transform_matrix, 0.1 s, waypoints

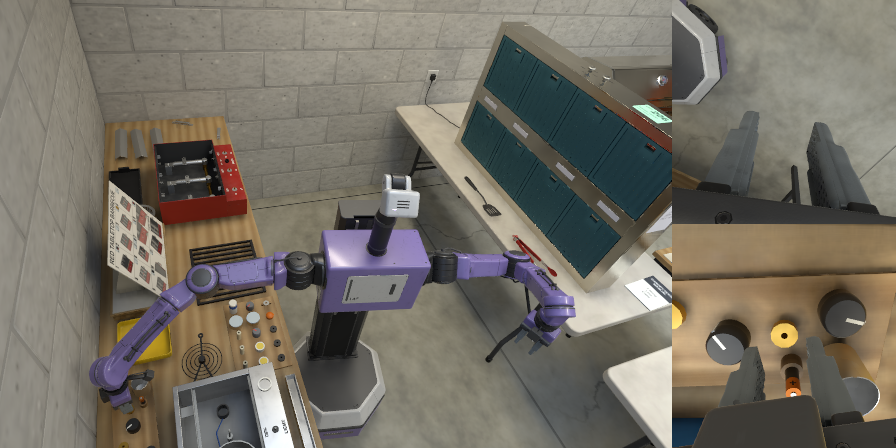R 320 -769 72, 0 0 -100, -92 -39 0, 36. L 339 461 316, 1 0 -100, 82 57 0, 40. Base. Camera 907 -389 1444, -69 19 -70, 14 98 14
right matrix: 0.391 -0.920 0.003 0.320 -0.920 -0.391 0.001 -0.769 0.000 -0.003 -1.000 0.072; gripper: 0.036
left matrix: -0.575 0.818 0.005 0.339 0.818 0.575 -0.004 0.461 -0.006 0.002 -1.000 0.316; gripper: 0.040
base: 0.000 0.000 0.000

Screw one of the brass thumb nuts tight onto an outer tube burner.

right matrix: 0.394 -0.919 0.004 0.320 -0.919 -0.394 0.000 -0.768 0.002 -0.004 -1.000 0.037
left matrix: -0.569 0.822 0.007 0.339 0.822 0.569 0.001 0.461 -0.003 0.006 -1.000 0.316
